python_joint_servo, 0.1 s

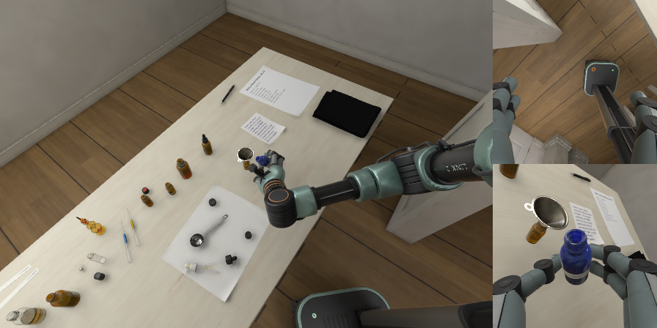R joints -17 25 104 145 93 -41, 324 -554 103, -1 -86 -51, -68 -37 64, 25, tips 0 -21 144, 12 21 146, -12 23 146. L joints -2 147 113 -36 69 -77, 411 363 502, 0 0 -100, 0 -100 0, 126, tips 0 75 145, 12 -74 147, -12 -74 147. Torso joints 910. Camera 410 -144 761, -3 -53 -85, -99 13 -5
right.servo_j([-0.300, 0.435, 1.819, 2.525, 1.631, -0.711])
right.gripper.move(0.025)
right.move_thumb(0.000, -0.021, 0.144)
right.move_index(0.012, 0.021, 0.146)
right.move_middle(-0.012, 0.023, 0.146)
left.servo_j([-0.034, 2.559, 1.965, -0.627, 1.211, -1.344])
left.gripper.move(0.126)
left.move_thumb(0.000, 0.075, 0.145)
left.move_index(0.012, -0.074, 0.147)
left.move_middle(-0.012, -0.074, 0.147)
torso.move(0.910)

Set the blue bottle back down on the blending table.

right.servo_j([-0.322, 0.385, 1.852, 2.483, 1.521, -0.598])
right.gripper.move(0.011)
right.move_thumb(0.000, -0.001, 0.136)
right.move_index(0.012, 0.006, 0.141)
right.move_middle(-0.012, 0.005, 0.141)
